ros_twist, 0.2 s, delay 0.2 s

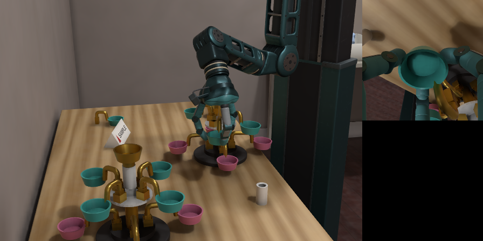R 361 16 146, 0 1 -100, -47 -88 -1, 48, tips 0 -32 151, 28 16 152, -28 16 152. Base. Camera 1220 763 598, -66 -68 -34, -71 70 -2

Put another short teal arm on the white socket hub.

twist: {linear: {x: -0.084, y: -0.190, z: 0.014}, angular: {x: -0.02, y: 0.00, z: -1.00}}
gripper: {position: 0.033}
thumb: {thumb_x: 0.000, thumb_y: 0.000, thumb_z: 0.000}
index: {index_x: 0.000, index_y: 0.000, index_z: 0.000}
middle: {middle_x: 0.000, middle_y: 0.000, middle_z: 0.000}
cmd_vel: {linear: {x: 0.000, y: 0.000}, angular: {z: 0.00}}
